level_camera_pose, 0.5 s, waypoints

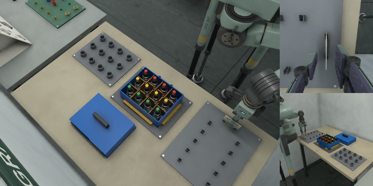R 345 808 325, 0 100 1, 67 0 74, 31. Base. Camera 890, -2 88 47, 100 2 0
R586702331500600501567500574031 B500500500

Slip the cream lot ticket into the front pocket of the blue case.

R586706331501600501567499574018
